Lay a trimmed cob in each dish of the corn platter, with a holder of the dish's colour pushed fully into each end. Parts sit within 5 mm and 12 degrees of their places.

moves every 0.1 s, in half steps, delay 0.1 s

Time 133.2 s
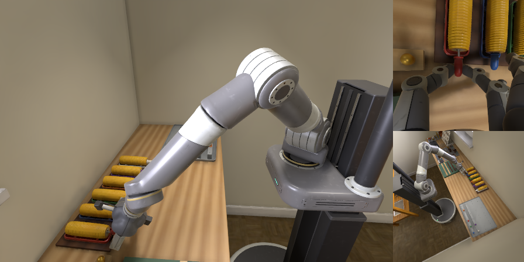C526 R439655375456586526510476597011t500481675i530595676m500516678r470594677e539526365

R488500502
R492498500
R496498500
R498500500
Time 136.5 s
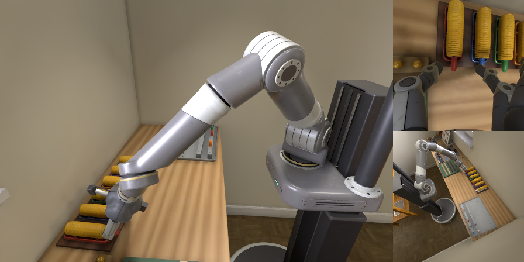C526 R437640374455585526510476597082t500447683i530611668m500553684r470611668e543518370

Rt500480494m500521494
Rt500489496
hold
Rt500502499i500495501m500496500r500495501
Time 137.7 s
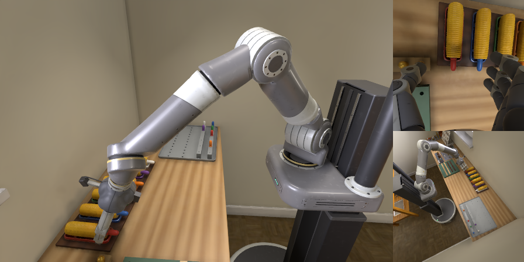C526 R434635375464591521510481598116t500426676i530565678m500565678r470565678e538516380

R462494507488502484500t500509499i500488500m500488500r500488500
R462498507490502484500t500510499i500488500m500488500r500488500
R462500507490502486500t500511500i500488500m500488500r500488500
R462504505488500486500t500511500i500488500m500488500r500488500
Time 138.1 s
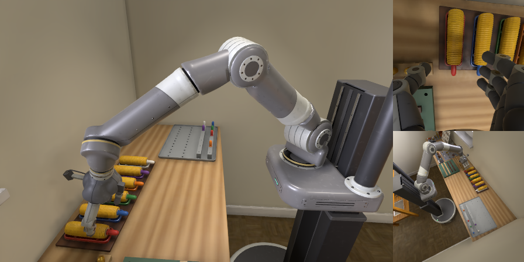C526 R426633377477596515509487599092t500435676i530550678m500550678r470550678e528522387

R462508507488500484500t500511500i500495500m500495500r500495500
R462512507490502484500t500511500i500496500m500495500r500495500
R462516503490502486500t500512500
R466518503490502486500t500512500i500498500m500498500
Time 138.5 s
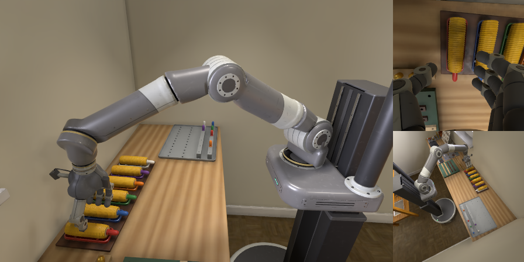C526 R418634378489599507509494599070t500448676i530540678m500540678r470541678e517534393

R468520505492502488500t500502500i500497500m500498500r500498500
R470522503492502490500t500503499i500496499m500497499r500497499
R482522500494500494500t500501500i500499500m500499500r500499500
R494522502t500505500i500499500m500499500r500498500
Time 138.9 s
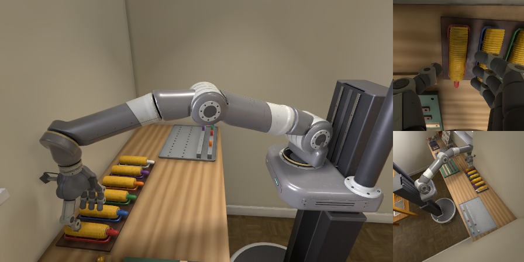C526 R411639378499600501510499599059t500455676i530537678m500537678r470537678e508553396

R500514500498500500500t500503500i500502500m500501500r500501500
R500508500i500499500m500499500r500499500
Rt500501500i500501500m500501500r500502500
hold
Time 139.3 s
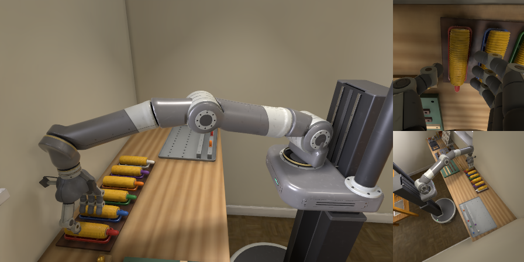C526 R411642378500600500510500600055t500459676i530537678m500537678r470537678e506557397

hold
R500508500
R500516498
R502526500
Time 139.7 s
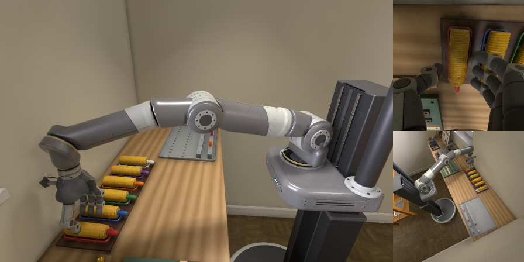C526 R410643378500600500510500600055t500459676i530538678m500537678r470538678e506557397

R502534502
R500536502
R498530500t500504500i500497500m500497500r500496500
R498522500t500502500i500499500m500499500r500499500
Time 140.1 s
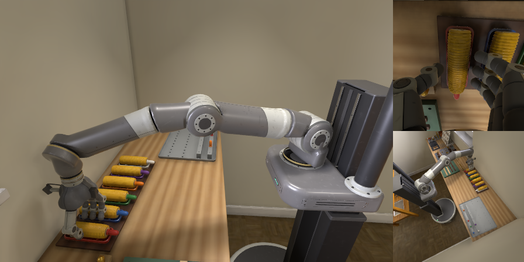C526 R411650378500600500510500599055t500459676i530538678m500538678r470538678e505560397

R500514500t500505499i500497500m500497500r500498500
Rt500507500i500493500m500494500r500494500
Rt500501500i500499500m500499500r500499500
Rt500504500i500498500m500498500r500497500
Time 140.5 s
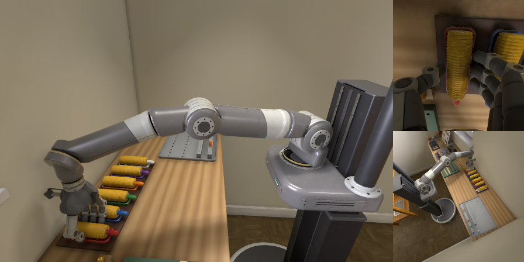C526 R411654378500600500510500600047t500464675i530534678m500534678r470535678e505562397

Rt500504500i500495500m500496500r500496500
Ri500495500
Rt500499500i500501500m500496500r500495500
Rt500503500i500499500m500500499r500499500
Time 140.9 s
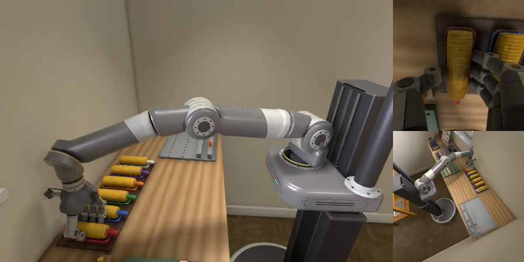C526 R411653378500600500510500600042t500466676i530531678m500531678r470531678e505561397

Rt500507498i500497499m500499499r500499499
Rt500511497i500495499m500497499r500498499
Rr500496499
R504490500i500495499m500495499r500495499
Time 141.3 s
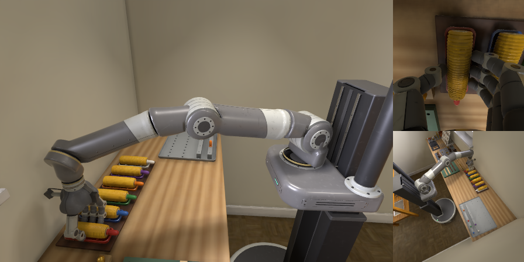C526 R411654378500600500510500600040t500468675i530531678m500531678r470531678e505562397

R506480500i500494499
R510466500
R514456500
R516450500500498500500
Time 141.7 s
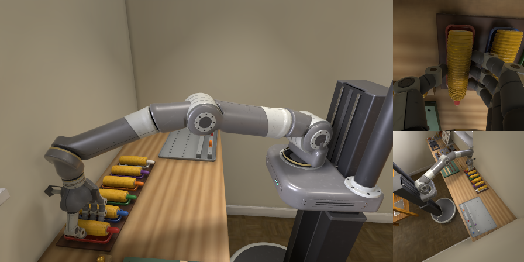C526 R412650378500600500510500600039t500468675i530530678m500530678r470530678e506557397

R518452498502494500500
R514462498502484498500
R508474500500472498500
R504488502500454500500
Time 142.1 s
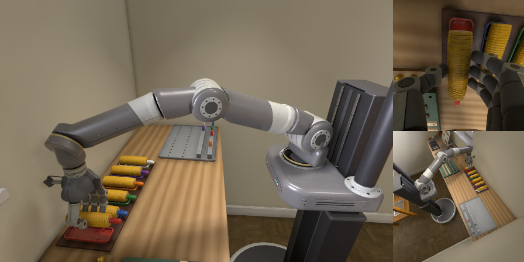C526 R415640378500600500504500600039t500468675i530530678m500530677r470530678e510547397

R502494502500440500500
R502498498500428498500
R502500498500418498500
R502500500500414500500
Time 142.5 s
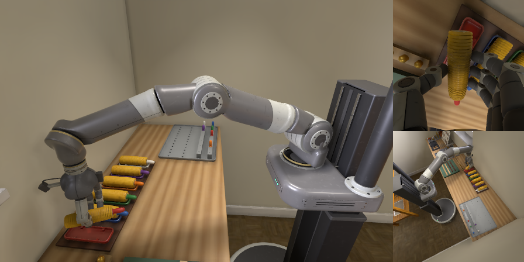C526 R416638378500600500461500592039t500468675i530530678m500530677r470530678e510546399

R502496502500414500500
R502496500500412500500
R500500500500412500500e496500522
R502500500500414500500
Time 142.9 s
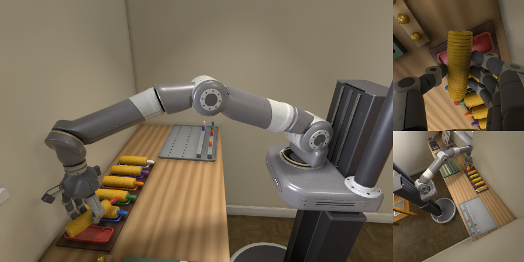C526 R416638378500600500412500548039t500468675i530530678m500530677r470530678e509545401

R502498500500414498500
R502496498500414498500
R502498498500414500500
R502498500498414500500
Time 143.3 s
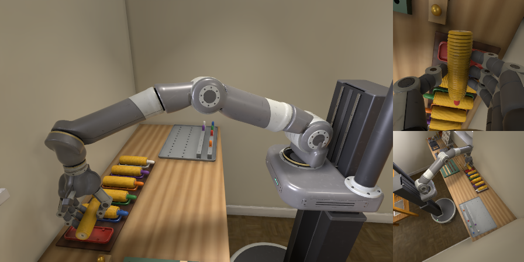C526 R416639378500600500402500482039t500468675i530530678m500530677r470530678e508546405

R502498500500412500500
R502500500500412500500
R502498500500416500500
R502498502500424500500
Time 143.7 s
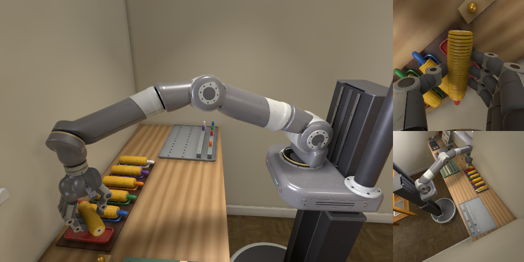C526 R417639377500600500434500425039t500468675i530530678m500530677r470530678e508546407

R500500498500432500500
R496506498500448500500
R490514502500464500500
R484522504500480500500
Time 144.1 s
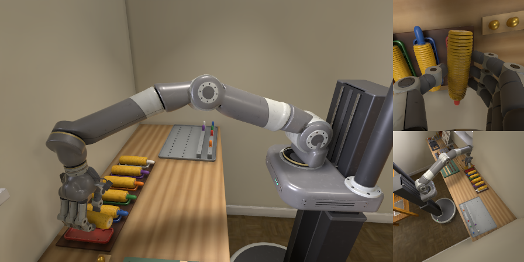C526 R416639377500600500480500402039t500468675i530530678m500530677r470530678e507547409

R482528502500492500500
R484524500
R488518500
hold
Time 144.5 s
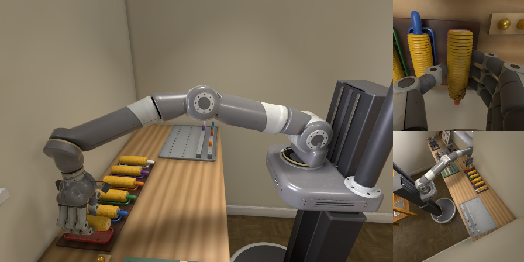C526 R413645378500600500489500401039t500468675i530530678m500530677r470530678e505555407

R498500500
hold
R500498500500498500500
hold
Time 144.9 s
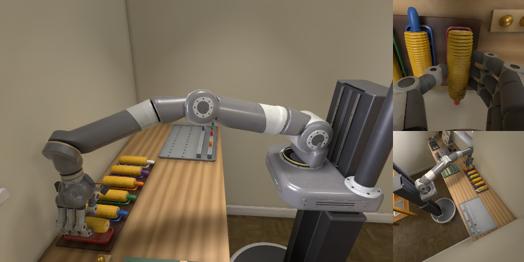C526 R412646378500600500489500401039t500468675i530530678m500530677r470530678e504557407

hold
R500504502
R500510502
R498518502500500498500
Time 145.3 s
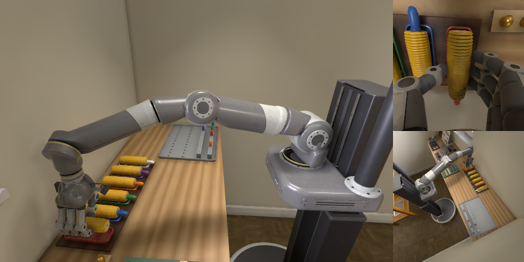C526 R412646378500600500490500400039t500468675i530530678m500530677r470530678e504557407

R498522502
R500522502
R500520502t500506499i500496499m500497500r500496499
R500514500t500502500i500499500m500499500r500499500
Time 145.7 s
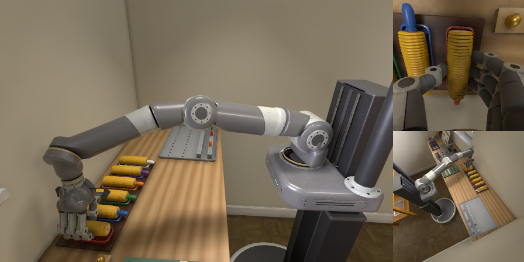C526 R412651378501600500490500400039t500468675i530530678m500530677r470530678e503561406

R500508500t500499500i500501500m500501500r500501500
Rt500498500i500502500m500502500r500502500
R502500500t500497500i500503500m500504500r500504500
Rt500496500i500504500m500504500r500505500
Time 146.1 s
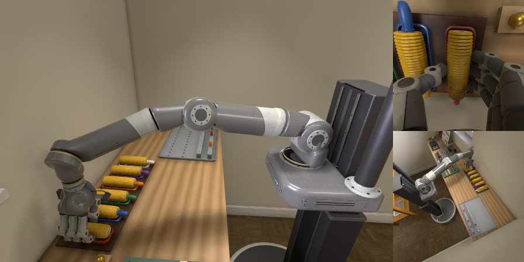C526 R412653378501600500490500400042t500466676i530532678m500532678r470532678e503562406

Rt500495500i500506500m500505500r500505500
hold
Rt500497500r500502500
hold
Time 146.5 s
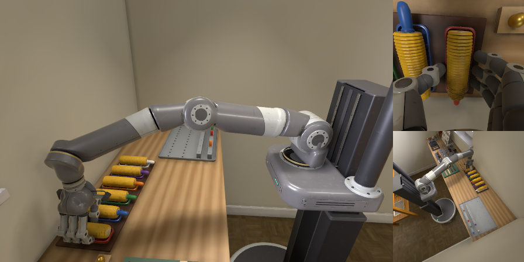C526 R412653378501600500490500400052t500462676i530537678m500537678r470537678e503562406

R500492500
R500480500t500499500
R500462502
R504448502
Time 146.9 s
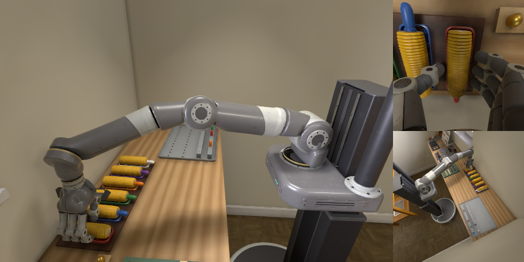C526 R412651378501600500490500400054t500460676i530538678m500537678r470538678e503561406

R522444510
R542448523498500500500
R541450543496500500500
R529460559496500500500e525438559
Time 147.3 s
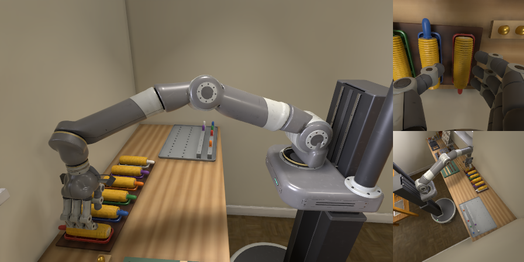C526 R417639382500600499490499400054t500460676i530538678m500538678r470538678e507547411

R505480568496500500500
R485498568496500500500
R469518553496500500500
R459534533
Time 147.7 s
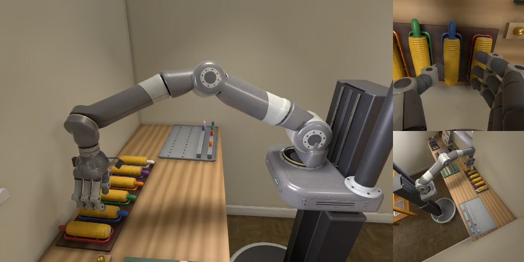C526 R417635396499600496490496401054t500460676i530538678m500538678r470538678e510539422

R472536515
R490528504500502500500
R500514502
hold
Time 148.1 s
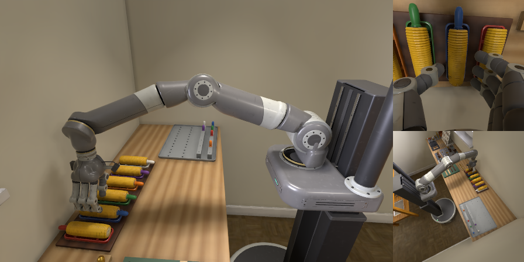C526 R412642399500600495490495401054t500460676i530538678m500538678r470538678e506549422

hold
hold
R500506500
R500516500
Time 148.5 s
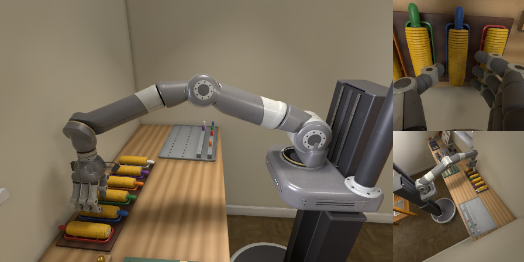C526 R412643399500600495490495401054t500460676i530538678m500538678r470538678e506549423

R500526498
R500532498
R500536500
R500532500t500504500i500496500m500497500r500496500
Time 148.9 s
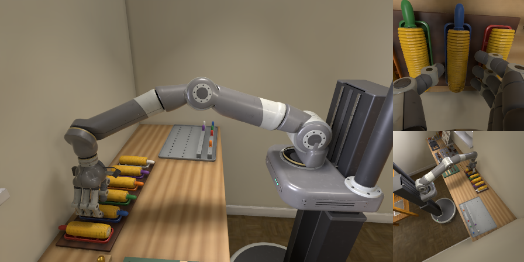C526 R412649399500600495489495401054t500460676i530538678m500538678r470538678e505551422

R500522498t500503500i500498500m500499500r500499500
R502514498i500496500m500497500r500497500
Rt500510500i500494500m500490500r500490500
R500502500t500505500m500490500
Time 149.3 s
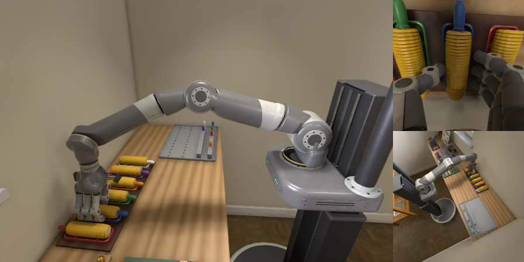C526 R412653399500600495490495401049t500463676i530535678m500535678r470535678e504554422

R500500502t500499500i500494500m500495500r500495500
R500500498i500494500m500501500r500501500
Rt500505499i500499499m500499499r500499499
Rt500510498i500499499m500496499r500496499
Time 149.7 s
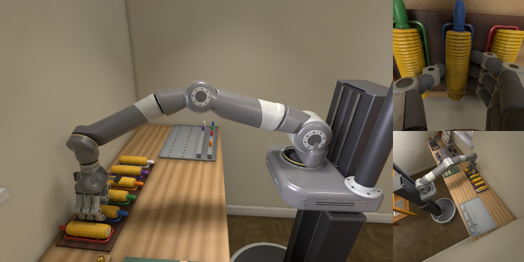C526 R412653399500600495490495401043t500463676i530528679m500530678r470530678e505554422

Rt500513497i500498499m500494499r500494499
R500498502i500496499
R502490500
R504480498
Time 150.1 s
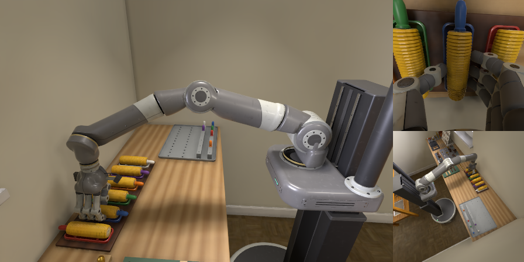C526 R412653399500600495490495401039t500467676i530529678m500529678r470529678e505554422

R508466498
R510456502
R512450502
R512452500498504500500
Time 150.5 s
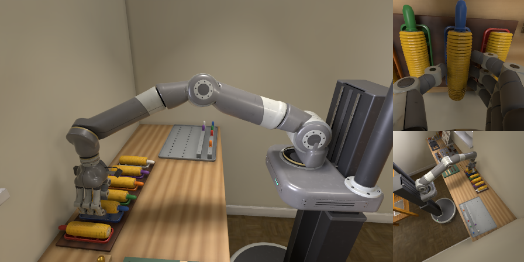C526 R414646399499600495490495401039t500467676i530529678m500529678r470529678e506549423

R510462498500516500500
R508474500500530500500
R506486498500546500500
R502494502500560498500
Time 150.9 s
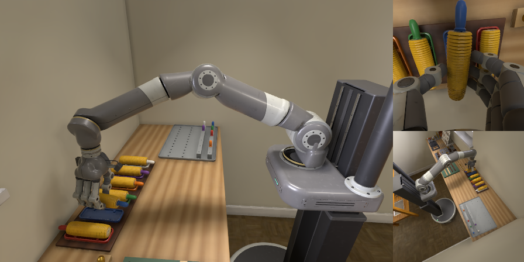C526 R416639399498600495473495404039t500467676i530529678m500529678r470529678e509541424

R502498500500572498500
R502498500500582500500
R502498500500586502500
R504498500500586500500e506488486
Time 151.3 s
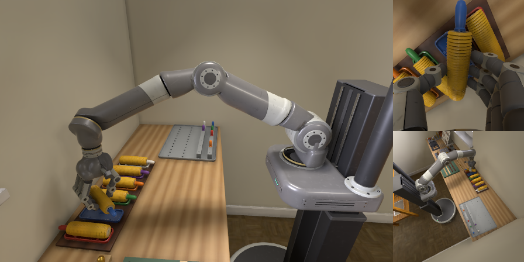C526 R416639399496600497425495435039t500467676i530529678m500529678r470529678e511538421

R502498500500586500500
R502500500500588500500
R502498500500588500500
R502498500500586500500
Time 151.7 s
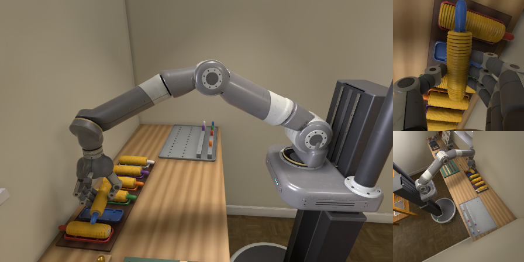C526 R417639399495600500400495496039t500467676i530529678m500529678r470529678e512536416

R502498500500586500500
R502498500500588500500
R502498500500588502500
R502498500500586500500
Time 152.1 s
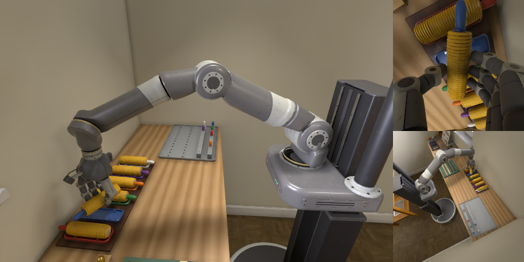C526 R417639399496600503420495559039t500467676i530529678m500529678r470529678e512536410

R502498500500586500500
R500500500502584500500
R502500500502576500500
R500500500500568500500
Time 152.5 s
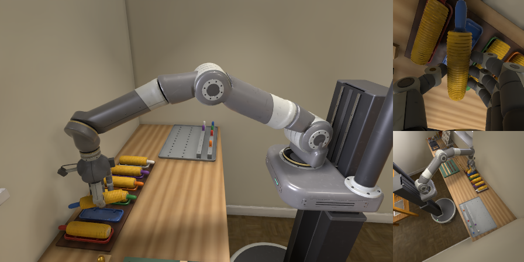C526 R417639399499600505472494596039t500467676i530529678m500529678r470529678e512538405

R496504502500552500500
R494514502500536500500
R488524502500520502500
R486528500500508502500t500509498m500494498r500494498
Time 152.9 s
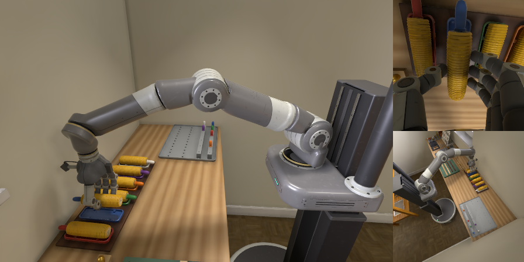C526 R416641399501600505508495600039t500467676i530529678m500529678r470529678e511542402

R488524502500502500500
R490516502
R496508502
hold
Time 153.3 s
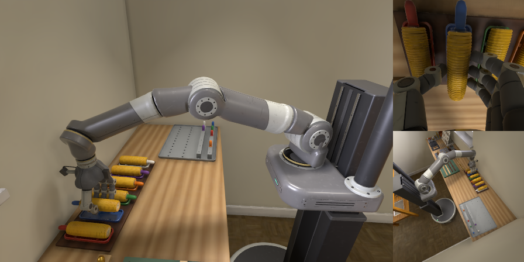C526 R414646399501600505510495599039t500467676i530529678m500528678r470528678e508548402

R500498500
hold
hold
R502504502
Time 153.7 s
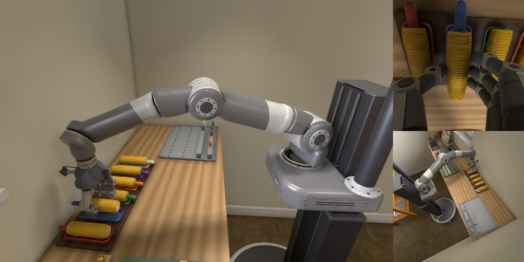C526 R414646399500600505510495599039t500467676i530529678m500528678r470528678e508548402

R502510502500502500500
R500518502
R500522500500500502500
R500522500
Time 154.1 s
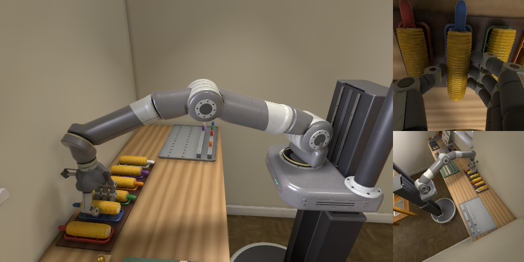C526 R414649400500600505510495599039t500467676i530529678m500528678r470528678e507550402

R500518500t500507499i500497500m500496499r500496499
R500514500t500502500i500499500m500499500r500499500
R500508500t500499500i500501500m500501500r500501500
Rt500498500i500502500m500502500r500502500
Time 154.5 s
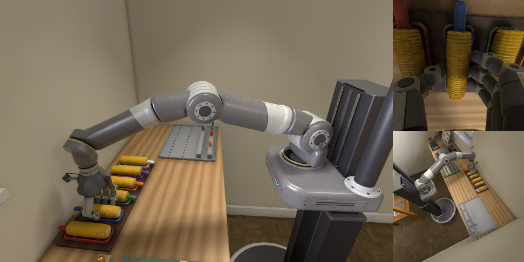C526 R414653400500600505510495599040t500466676i530529678m500529678r470529678e507551402

Rt500497500i500504500m500503500r500503500
Rt500496500i500505500m500504500r500504500
Rt500494500i500507500m500507500r500507500
Rt500497500
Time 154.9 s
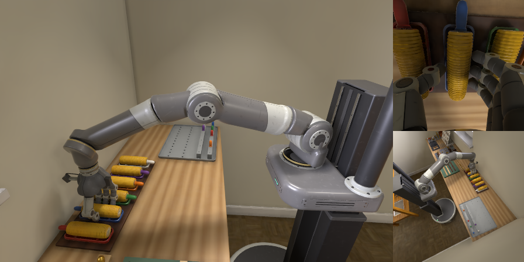C526 R414653400500600505510495599047t500462676i530534678m500533678r470533678e507551402

hold
hold
R502492500r500501500
R502480500
